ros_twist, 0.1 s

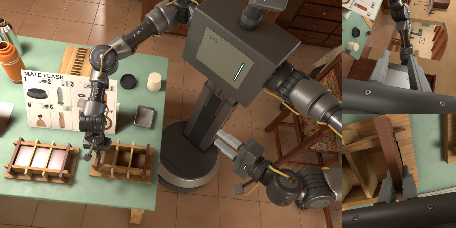R 601 -194 94, 0 0 -100, 61 -79 0, 11. L 430 194 598, -9 -97 -24, -15 -23 96, 32. Camera 836 235 1286, -45 -24 -86, -67 73 14

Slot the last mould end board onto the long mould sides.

right_twist: {linear: {x: 0.001, y: -0.002, z: -0.026}, angular: {x: 0.00, y: 0.00, z: 0.00}}
right_gripper: {position: 0.000}
left_twist: {linear: {x: 0.000, y: 0.000, z: 0.000}, angular: {x: 0.00, y: 0.00, z: 0.00}}
left_gripper: {position: 0.032}
